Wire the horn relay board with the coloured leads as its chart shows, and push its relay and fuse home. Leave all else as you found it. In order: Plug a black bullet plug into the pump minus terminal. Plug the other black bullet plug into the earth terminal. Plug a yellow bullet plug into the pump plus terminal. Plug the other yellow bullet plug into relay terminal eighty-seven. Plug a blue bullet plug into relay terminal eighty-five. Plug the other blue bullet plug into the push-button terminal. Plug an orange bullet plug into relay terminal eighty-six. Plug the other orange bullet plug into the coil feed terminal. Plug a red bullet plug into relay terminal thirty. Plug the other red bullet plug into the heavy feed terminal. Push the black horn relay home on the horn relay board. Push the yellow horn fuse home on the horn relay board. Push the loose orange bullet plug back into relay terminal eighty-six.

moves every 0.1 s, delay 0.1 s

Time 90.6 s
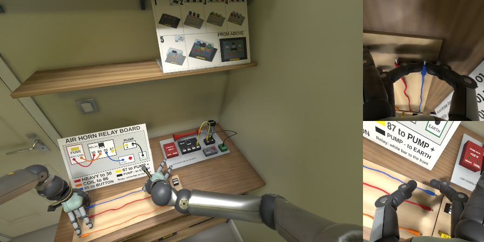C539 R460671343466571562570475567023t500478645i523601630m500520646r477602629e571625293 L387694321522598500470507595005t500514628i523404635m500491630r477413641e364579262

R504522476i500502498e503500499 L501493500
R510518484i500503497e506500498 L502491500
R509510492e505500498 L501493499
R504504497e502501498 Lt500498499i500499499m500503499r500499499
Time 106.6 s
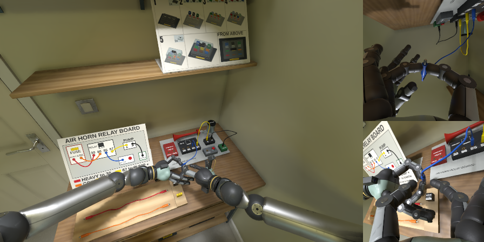C539 R507653350441540571579547539023t500479645i523603629m500520647r477600631e618610266 L501660355588529538468477592004t500513629i523422645m500491631r477423646e391607276

R490505509502501498500e487511506
R492503506502501499500
hold
hold
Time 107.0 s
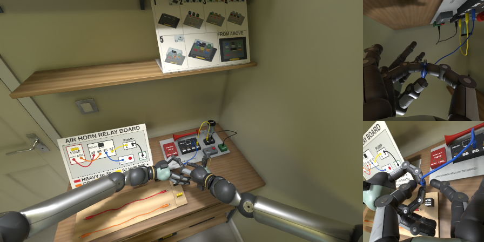C539 R503656353443539572581544539023t500479645i523603629m500520647r477600631e613614267 L501660355588529538468477592004t500513629i523422645m500491631r477423646e391607276

hold
hold
hold
hold
R501499499
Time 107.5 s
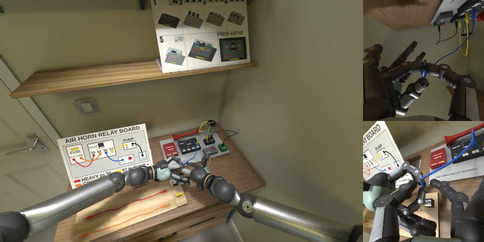C539 R503656354444539573581544539023t500479645i523603629m500520647r477600631e613614268 L501660355588529538468477592004t500513629i523422645m500491631r477423646e391607276

hold
R500499499
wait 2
R498499499501500499500t500503500m500497500r500502498
R498499499501501498500t500505500m500495500
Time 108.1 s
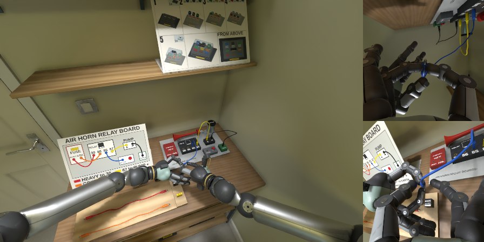C539 R503656354444539573581544539023t500479645i523603629m500520647r477600631e613614268 L501660355588529538468477592004t500513629i523422645m500491631r477423646e391607276

Rt500505500m500495500
Rt500505500m500495500
Rt500505500m500495500r500503497
R499499499t500505500m500495500
